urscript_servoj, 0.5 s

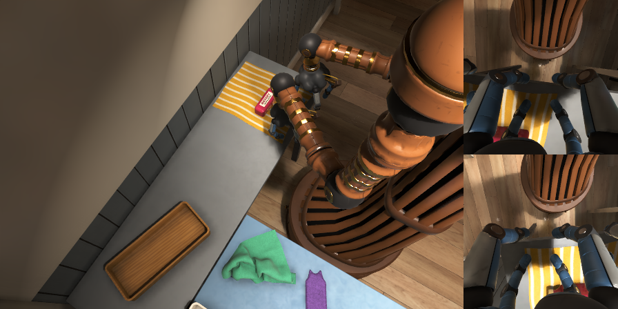R joints 8 -14 -12 100 -1 -98 -33, 363 -185 50, -20 3 -98, 78 61 -15, 69, tips 0 -45 179, 45 0 179, 0 44 179, -44 0 179. L joints -90 -6 50 91 13 -95 1, 373 -7 50, -20 -2 -98, -76 63 15, 70, tips 0 45 179, 45 0 179, 0 -45 179, -44 0 179. Torso joints 641. Base. Camera 164 658 1347, 26 -32 -91, -86 -50 -6
servoj([0.1353, -0.2500, -0.2077, 1.7497, -0.0088, -1.7064, -0.5791]) # right
rq_move(164) # right
set_thumb([0.000, -0.045, 0.179]) # right
set_index([0.045, 0.000, 0.179]) # right
set_middle([0.000, 0.044, 0.179]) # right
set_ring([-0.044, 0.000, 0.179]) # right
servoj([-1.5747, -0.1003, 0.8763, 1.5796, 0.2222, -1.6594, 0.0193]) # left
rq_move(164) # left
set_thumb([0.000, 0.045, 0.179]) # left
set_index([0.045, 0.000, 0.179]) # left
set_middle([0.000, -0.045, 0.179]) # left
set_ring([-0.044, 0.000, 0.179]) # left
set_torso([0.641])
set_base([0.000, 0.000, 0.0000])

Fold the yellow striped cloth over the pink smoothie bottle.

servoj([0.1349, -0.2467, -0.2073, 1.7272, -0.0080, -1.6873, -0.5788]) # right
set_index([0.045, 0.000, 0.178]) # right
set_middle([0.000, 0.045, 0.178]) # right
set_ring([-0.045, 0.000, 0.178]) # right
servoj([-1.5726, -0.0944, 0.8733, 1.5552, 0.2173, -1.6389, 0.0153]) # left
set_thumb([0.000, 0.045, 0.178]) # left
set_index([0.045, 0.000, 0.180]) # left
